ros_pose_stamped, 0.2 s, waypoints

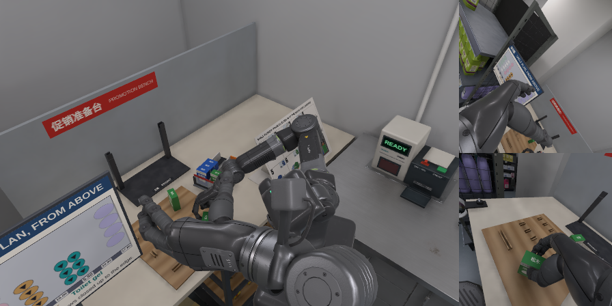R 408 -237 987, -11 33 -94, 95 32 0, 26, tips 15 27 124, 24 67 125, 6 68 125, -10 41 57, -21 40 52. L 140 181 1668, 64 -75 -18, -74 -66 11, 96, tips 15 12 123, 21 -106 124, 4 -106 125, -13 -107 122, -28 -104 102. Base. Camera -58 431 1999, 35 -68 -65, -91 -41 -6
right_pose: {position: {x: 0.4084, y: -0.2367, z: 0.9870}, orientation: {x: -0.575, y: -0.799, z: -0.102, w: 0.143}}
right_gripper: {position: 0.0256}
right_thumb: {thumb_x: 0.0149, thumb_y: 0.0268, thumb_z: 0.1241}
right_index: {index_x: 0.0236, index_y: 0.0673, index_z: 0.1251}
right_middle: {middle_x: 0.0063, middle_y: 0.0676, middle_z: 0.1247}
right_ring: {ring_x: -0.0096, ring_y: 0.0409, ring_z: 0.0571}
right_little: {little_x: -0.0213, little_y: 0.0399, little_z: 0.0521}
left_pose: {position: {x: 0.1399, y: 0.1809, z: 1.6677}, orientation: {x: 0.714, y: -0.284, z: 0.566, w: 0.299}}
left_gripper: {position: 0.0960}
left_thumb: {thumb_x: 0.0150, thumb_y: 0.0120, thumb_z: 0.1231}
left_index: {index_x: 0.0211, index_y: -0.1057, index_z: 0.1242}
left_middle: {middle_x: 0.0040, middle_y: -0.1062, middle_z: 0.1253}
left_ring: {ring_x: -0.0125, ring_y: -0.1069, ring_z: 0.1216}
left_little: {little_x: -0.0281, little_y: -0.1044, little_z: 0.1022}
base: {forward: 0.0000, left: 0.0000, turn_left: 0.000}

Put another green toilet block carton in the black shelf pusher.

right_pose: {position: {x: 0.4142, y: -0.2643, z: 1.0199}, orientation: {x: -0.646, y: -0.743, z: -0.115, w: 0.132}}
right_gripper: {position: 0.0110}
right_thumb: {thumb_x: 0.0158, thumb_y: 0.0381, thumb_z: 0.1213}
right_index: {index_x: 0.0229, index_y: 0.0607, index_z: 0.1235}
right_middle: {middle_x: 0.0061, middle_y: 0.0622, middle_z: 0.1230}
right_ring: {ring_x: -0.0106, ring_y: 0.0419, ring_z: 0.0562}
right_little: {little_x: -0.0213, little_y: 0.0408, little_z: 0.0512}
left_pose: {position: {x: 0.1394, y: 0.1808, z: 1.6677}, orientation: {x: 0.714, y: -0.284, z: 0.566, w: 0.299}}
left_thumb: {thumb_x: 0.0150, thumb_y: 0.0119, thumb_z: 0.1231}
left_middle: {middle_x: 0.0039, middle_y: -0.1062, middle_z: 0.1253}
base: {forward: 0.0000, left: 0.0001, turn_left: 0.000}
